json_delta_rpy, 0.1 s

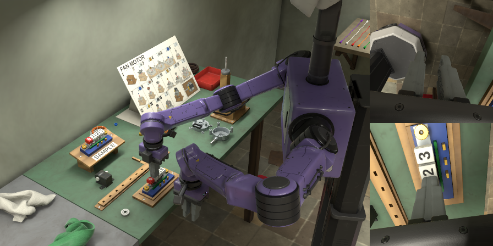R 560 54 894, 1 0 -100, -90 44 -1, 0. L 396 280 942, 1 0 -100, 90 -44 1, 22. Base. Camera 256 1236 1916, 13 -82 -55, -99 -15 -1

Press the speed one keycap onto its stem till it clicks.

{}
